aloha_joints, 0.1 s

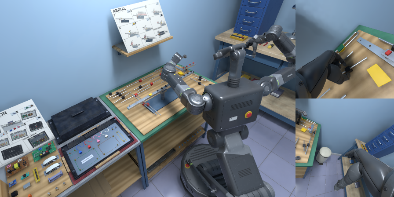R joints 158 80 -89 121 97 -104 45, 360 -358 1125, 10 -1 -99, 99 -10 10, 96, tips 15 -12 123, 21 106 124, 4 106 125, -13 107 122, -28 104 102. L joints 107 12 -105 53 71 -63 63, 737 102 842, 0 1 -100, -97 -23 0, 15, tips 14 -26 124, 15 -68 126, 6 -43 75, -10 -40 66, -21 -39 60. Torso joints 169. Base. Camera -572 654 1739, 73 -17 -66, -28 -96 -6
[1.873, 0.203, -1.837, 0.926, 1.236, -1.097, 1.097, 0.16, 0.014, -0.026, 0.124, 0.015, -0.068, 0.126, 0.006, -0.043, 0.075, -0.010, -0.040, 0.066, -0.021, -0.039, 0.060, 2.760, 1.393, -1.562, 2.105, 1.693, -1.814, 0.790, 1.00, 0.015, -0.012, 0.123, 0.021, 0.106, 0.124, 0.004, 0.106, 0.125, -0.013, 0.107, 0.122, -0.028, 0.104, 0.102, 0.169, 0.000, 0.000, 0.000]

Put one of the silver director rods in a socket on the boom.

[1.859, 0.202, -1.839, 0.924, 1.224, -1.086, 1.106, 0.10, 0.015, -0.030, 0.124, 0.015, -0.063, 0.126, 0.006, -0.043, 0.074, -0.010, -0.041, 0.066, -0.021, -0.039, 0.060, 2.760, 1.393, -1.561, 2.105, 1.693, -1.814, 0.790, 1.00, 0.015, -0.012, 0.123, 0.021, 0.106, 0.124, 0.004, 0.106, 0.125, -0.013, 0.107, 0.122, -0.028, 0.104, 0.102, 0.169, 0.000, 0.000, 0.000]
